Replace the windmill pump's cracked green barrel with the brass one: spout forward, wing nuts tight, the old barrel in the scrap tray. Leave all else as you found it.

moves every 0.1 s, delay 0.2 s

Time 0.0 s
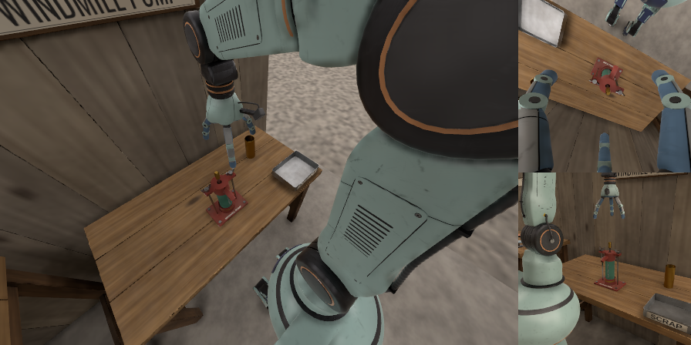C552 R478586345500600500423500437142t500418647i571541647m429541647e529505277

hold
B501498501
B505491505
B510483509
B514476512
B517472514
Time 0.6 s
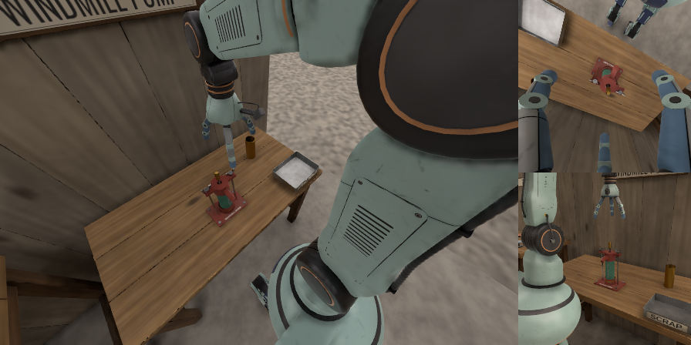C552 R478586345500600500423500437142t500418647i571541647m429541647e529505277

B518470516
B517471515
B513477512
B509484508
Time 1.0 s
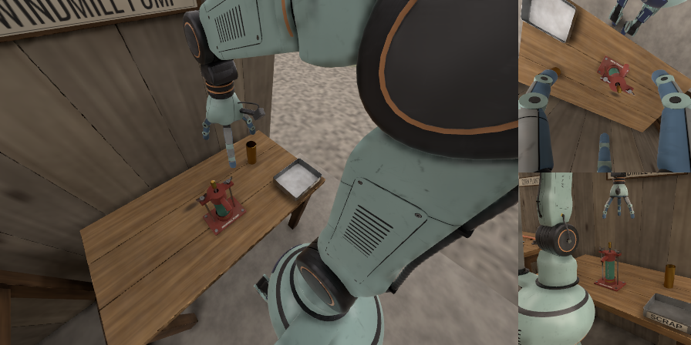C552 R478586345500600500423500437142t500418647i571541647m429541647e529505275

B504492504
hold
hold
hold
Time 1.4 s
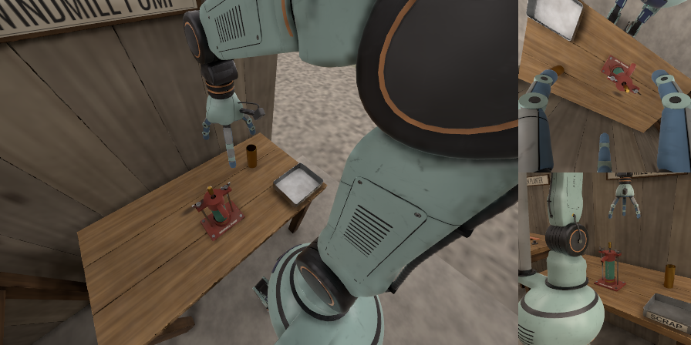C552 R478586345500600500423500437142t500418647i571541647m429541647e529505277

hold
hold
R497506498t500508500i493496500m507496500
R494514495t500512500i490494500m510494500
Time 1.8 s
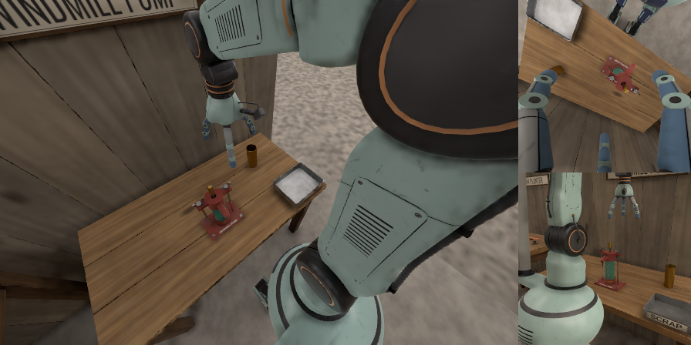C552 R478586345500600500423500437142t500418647i571541647m429541647e529505277

R490522493500499500500t500511500i490494500m510494500
R487528491t500509499i491495499m509495499
R485532490t500506500i491495500m509495500
R485533489500499500500t500505500i491495500m509495500
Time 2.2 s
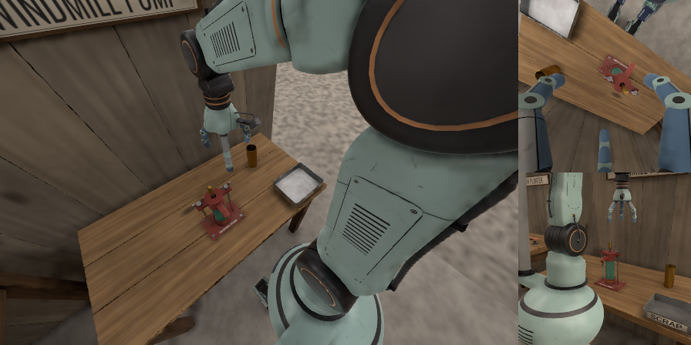C552 R475593343500600500423500436123t500430647i560535647m440535647e528505278

R484534489t500505500i496498500m504498500
R484535489500499501500t500507500i497498500m503498500
R484534489t500500501i494497500m506497500
R485534489t500511501i480488499m520488499
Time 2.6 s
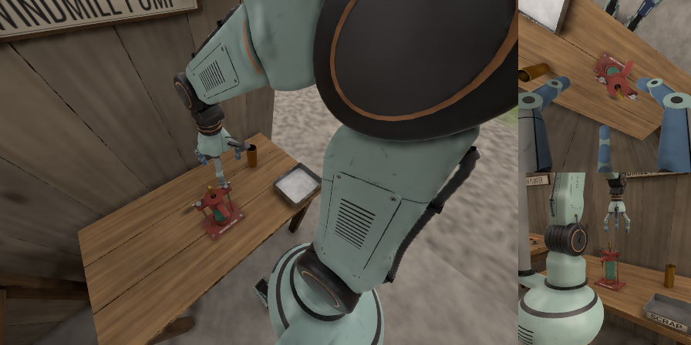C552 R468608338501600500424500435105t500437647i552530647m448530647e524507283

R486531490500499500500t500502500i500500499m500500499
R487527491t500502499i505503500m495503500
R490520494
R494514496
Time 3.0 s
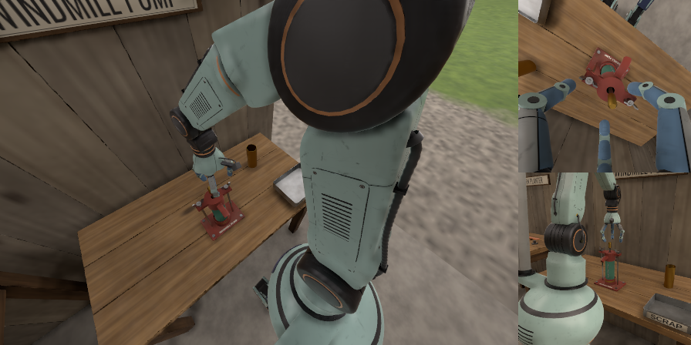C552 R462622333501600500425500434087t500444647i543525647m457525647e517509287

R497507497
hold
hold
hold
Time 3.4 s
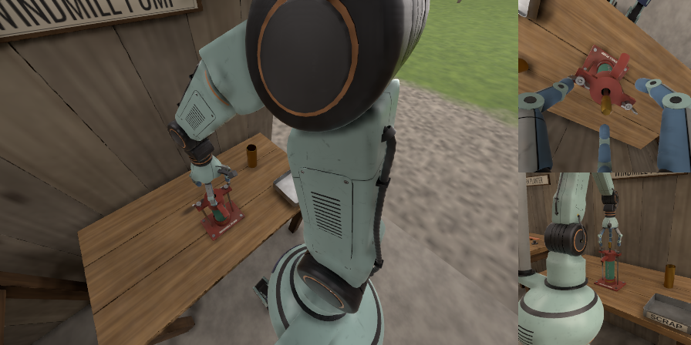C552 R459627332501600500425500434100t500442647i550529647m450529647e513511290

R503509500500501501500
R505518499500503501500
R504522499
R501520500
R500514503
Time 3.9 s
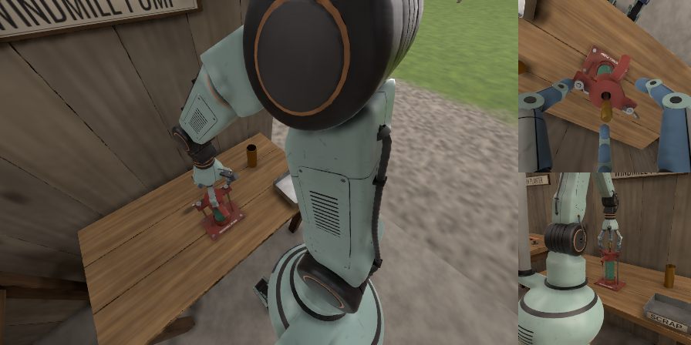C552 R460631332499600500423499436100t500442647i550529647m450529647e512511291

R500506507
R499502507
R497500506
R495499506
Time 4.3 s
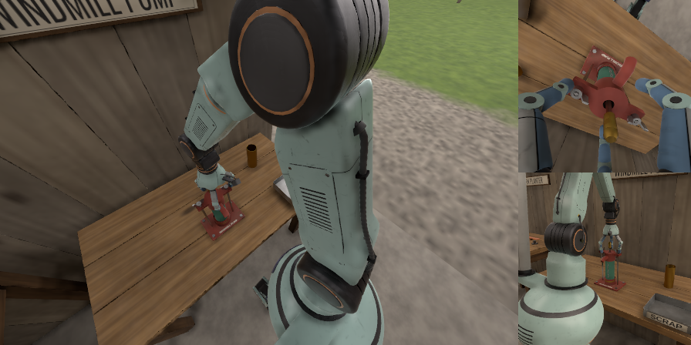C552 R461637333500600500423499436100t500442647i550529647m450529647e508513294

R494499507501500500500
R492499509t500499500
R491499511
R490499511
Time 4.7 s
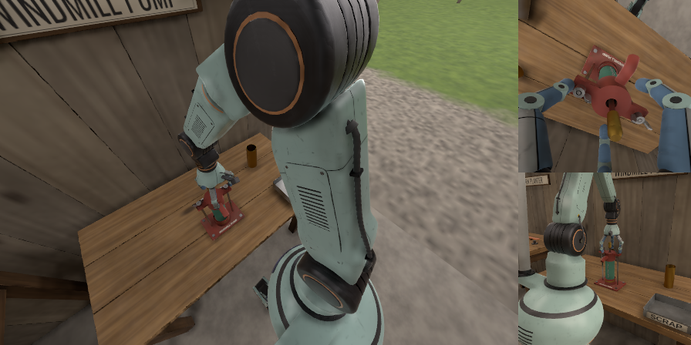C552 R460637334500600499422500438099t500443647i550529647m450529647e507514296

R490499509
R493500504
R494500501
hold
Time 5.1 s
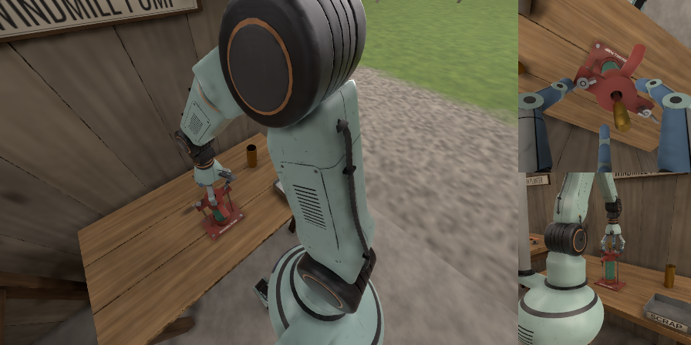C552 R457637337500600500422500438101t500441647i550529647m450529647e506515296

Rt500502500
hold
hold
R491498497t500503500
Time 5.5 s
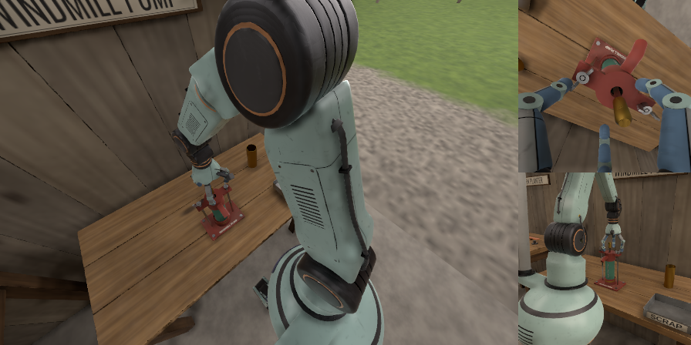C552 R456637338500600500422500437101t500440647i550529647m450529647e505515297

R484497493
R486498482
R495500473t500504500
R510500474
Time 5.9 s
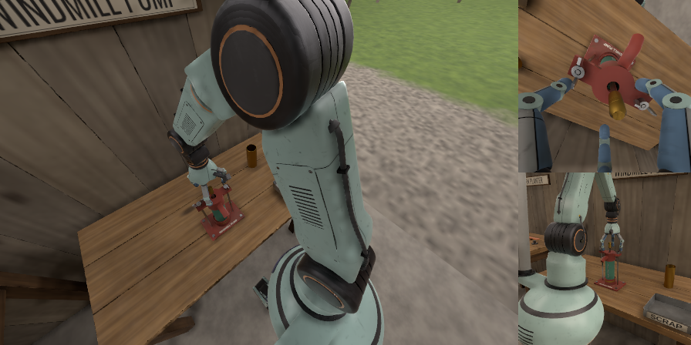C552 R452636336500600500423500437101t500440647i550529647m450529647e503516297

R524500484t500504500
R528499502
R524499517
R508500527t500497500
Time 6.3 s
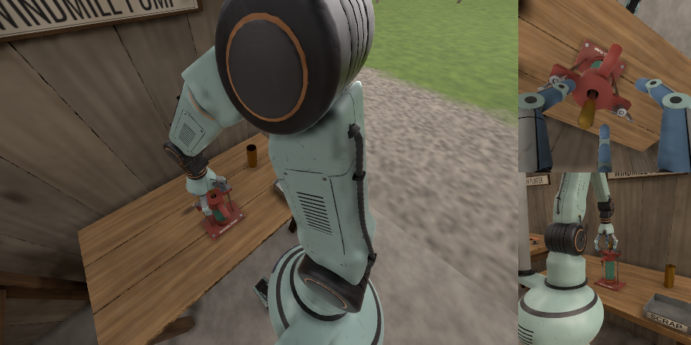C552 R456636327500600501423500436098t500445647i550529647m450529647e507513292

R492500528t500495500
R478500517t500494500
R470500503t500495500
R476500485
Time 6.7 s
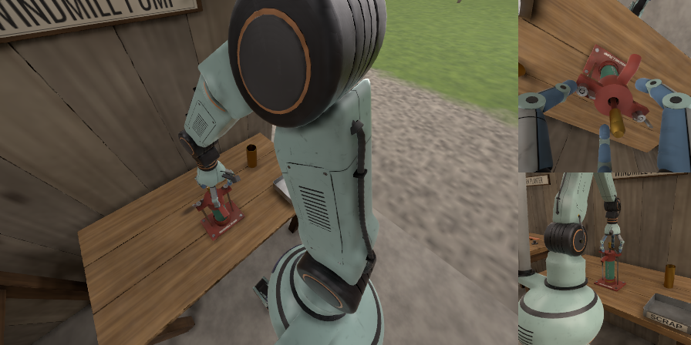C552 R460636336500600500423500437098t500445647i550529647m450529647e508514295

R488500473
R506499472t500503500
R521499479t500504500
R528500496t500504500
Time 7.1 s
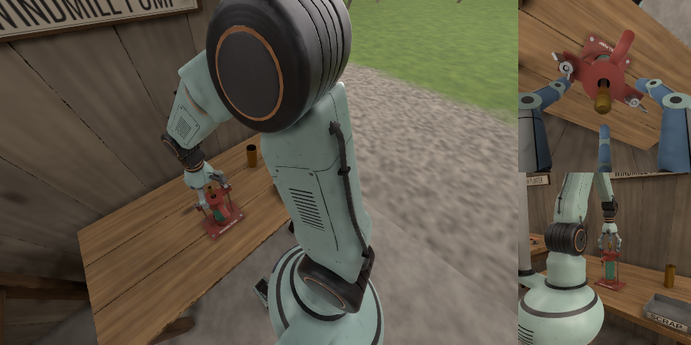C552 R451636332500600500423500437103t500437646i550529647m450529647e504515295

R527500513t500501500
R514500525
R497500529
R481500520t500496501
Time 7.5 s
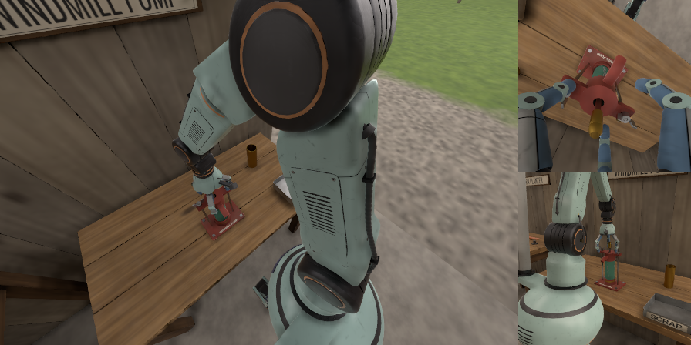C552 R460636330499600500423500436098t500445646i550529647m450529647e510512292

R471500508
R473500489t500498500
R483500476t500501500
R502499472t500503500
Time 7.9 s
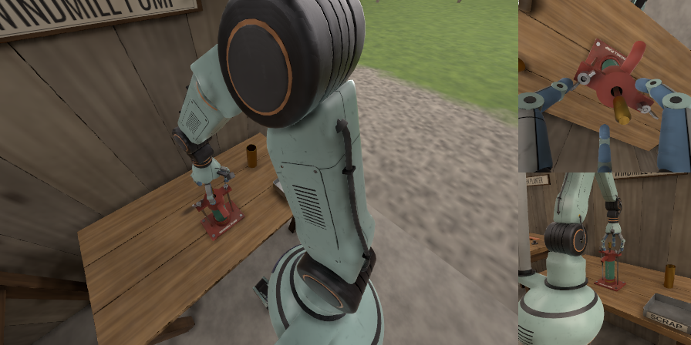C552 R454636337500600500422500437101t500440647i550529647m450529647e505515297

R518499476t500505500
R528499491t500505500
R529500508t500503500
R517500523
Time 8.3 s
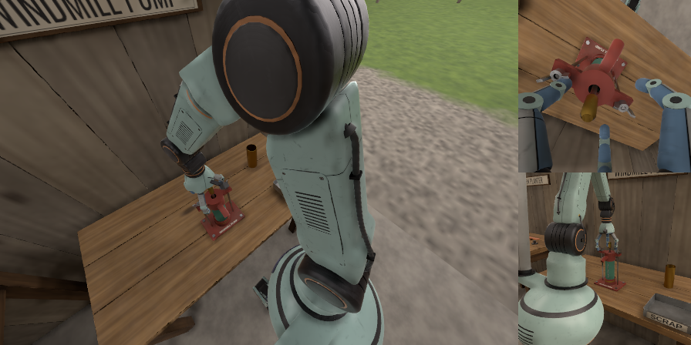C552 R454635328500600501423500436101t500441647i550529647m450529647e507513292

R502500529t500497500
R485500523t500495500
R473500512
R472500494t500497500
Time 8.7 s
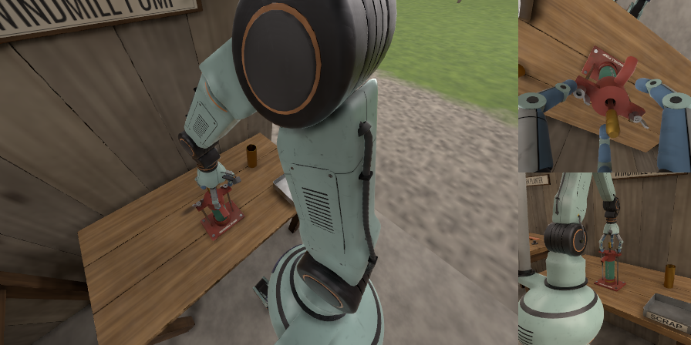C552 R461635335500600500423500437097t500446647i550529647m450529647e509513294

R479500479t500500499
R496499471
R513499473t500504500
R525500488t500505500
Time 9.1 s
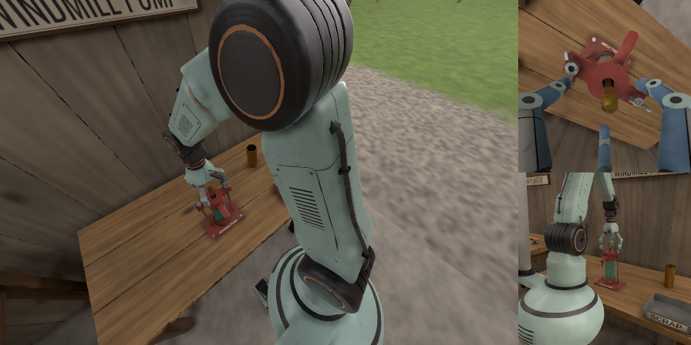C552 R451635334500600500422500437103t500438646i550529647m450529647e504515295

R529500503
R520500519
R507500528
R495500524t500496501
